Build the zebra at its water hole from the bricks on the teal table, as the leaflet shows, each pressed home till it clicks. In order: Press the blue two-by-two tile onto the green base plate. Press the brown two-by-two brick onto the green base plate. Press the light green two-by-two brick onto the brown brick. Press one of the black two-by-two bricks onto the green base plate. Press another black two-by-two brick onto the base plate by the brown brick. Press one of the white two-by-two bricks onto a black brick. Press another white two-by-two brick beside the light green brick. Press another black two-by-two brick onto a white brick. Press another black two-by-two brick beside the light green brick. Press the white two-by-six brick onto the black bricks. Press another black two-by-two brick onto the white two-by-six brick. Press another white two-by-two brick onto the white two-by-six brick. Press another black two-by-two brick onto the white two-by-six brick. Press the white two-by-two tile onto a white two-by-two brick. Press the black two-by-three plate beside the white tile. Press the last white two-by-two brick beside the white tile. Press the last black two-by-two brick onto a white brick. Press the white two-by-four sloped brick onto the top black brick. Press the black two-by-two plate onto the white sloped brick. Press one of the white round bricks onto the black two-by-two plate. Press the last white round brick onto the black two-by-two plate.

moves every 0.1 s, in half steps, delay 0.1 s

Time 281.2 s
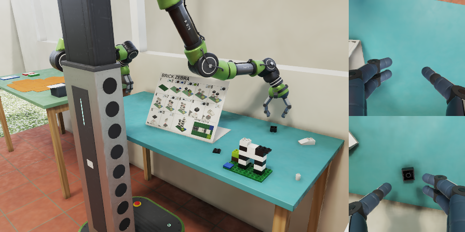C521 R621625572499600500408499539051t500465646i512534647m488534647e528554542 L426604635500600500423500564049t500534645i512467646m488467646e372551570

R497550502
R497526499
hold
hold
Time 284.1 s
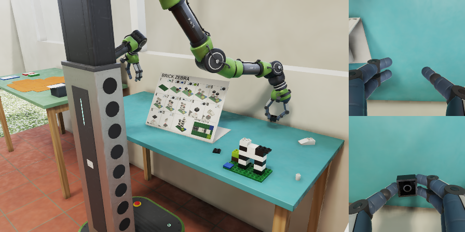C521 R620625575481598510410478538025t500479644i512522646m488521647e535550544 L441590654502600505431498572049t500534645i512467646m488467646e389560581

R454380551534500561500 L618448544517534489500
R443388560534500561500 L616440530518538487500
R435396565535500563500 L611438522518540484500
R428404569535500563500 L606438514517542482500
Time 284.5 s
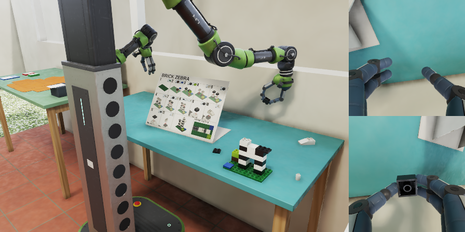C521 R612605585449582527424442530025t500479644i512522646m488521647e545544544 L462582662510599514447494584050t500534645i512467646m488467646e400563593

R422412571537500562500 L599438506516544480500
R416418572537502559500 L591438502515544479500
R410422571537502559500 L586440498514542477500
R407424571537502559500 L582440495512542478500
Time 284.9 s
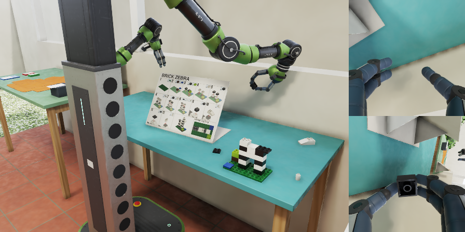C521 R600592595428556540446418517025t500479644i512522646m488521647e550539546 L478572663523596518466491594050t500534645i512467646m488467646e407564598

R406426572537502559500 L577442491512542478500
R403428571539502558500 L576444490509544477500
R401428572540500555500t500528487i500474489 L572446487508542476500
R399428569540500555500 L571446486506542475500
